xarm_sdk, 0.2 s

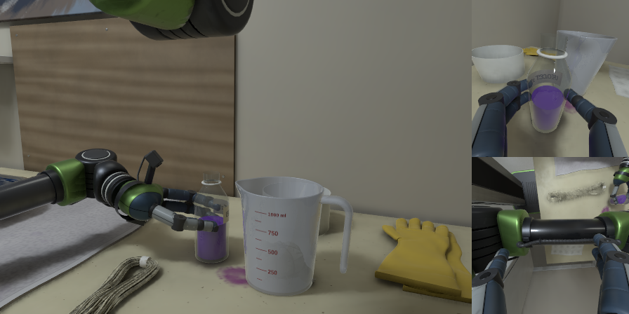R 241 -241 470, 0 0 -100, 100 0 0, 126, tips 0 -75 146, 12 74 147, -12 74 147. L 662 -171 70, 33 -91 -26, -94 -34 0, 50, tips 0 30 148, 12 -36 149, -12 -38 149. Camera 137 -435 286, 91 37 -19, 38 -92 1
right.set_servo_cartesian([241.0, -241.0, 470.4, -179.9, -0.1, 90.0])
right.set_gripper_position(850)
right.move_thumb(0.0, -74.8, 145.6)
right.move_index(11.5, 73.6, 146.7)
right.move_middle(-11.5, 73.6, 146.7)
left.set_servo_cartesian([661.6, -171.0, 69.9, -179.8, -75.0, -70.3])
left.set_gripper_position(336)
left.move_thumb(0.0, 30.1, 148.5)
left.move_index(11.5, -36.3, 149.0)
left.move_middle(-11.5, -37.6, 148.7)

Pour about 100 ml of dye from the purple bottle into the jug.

right.set_servo_cartesian([241.0, -241.1, 470.4, -179.9, -0.1, 90.0])
left.set_servo_cartesian([667.7, -173.6, 90.2, -177.9, -74.9, -70.7])
left.set_gripper_position(239)
left.move_thumb(0.0, 11.7, 144.4)
left.move_index(11.5, -21.2, 146.9)
left.move_middle(-11.5, -22.3, 146.8)
